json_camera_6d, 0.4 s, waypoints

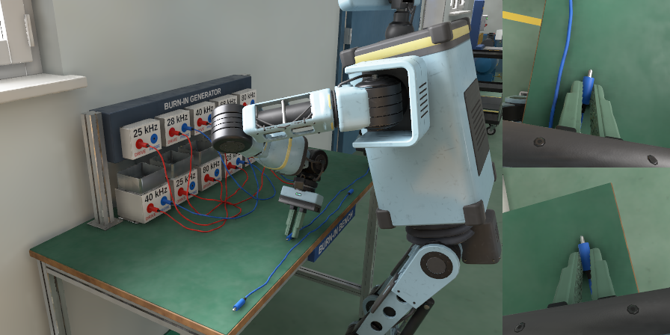R 486 -24 1802, 27 66 70, 84 19 -51, 11. L 113 181 1255, -27 96 -9, -83 -19 52, 11. Base. Camera 624, 0 -94 -35
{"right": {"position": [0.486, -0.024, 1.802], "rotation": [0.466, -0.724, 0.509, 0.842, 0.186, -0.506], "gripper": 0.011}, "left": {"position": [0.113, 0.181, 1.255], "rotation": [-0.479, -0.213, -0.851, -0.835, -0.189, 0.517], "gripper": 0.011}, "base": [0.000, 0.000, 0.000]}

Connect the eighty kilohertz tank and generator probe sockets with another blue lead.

{"right": {"position": [0.484, -0.030, 1.801], "rotation": [0.466, -0.720, 0.514, 0.842, 0.183, -0.508], "gripper": 0.000}, "left": {"position": [0.111, 0.177, 1.256], "rotation": [-0.481, -0.214, -0.850, -0.835, -0.184, 0.518], "gripper": 0.000}, "base": [0.000, 0.000, 0.000]}
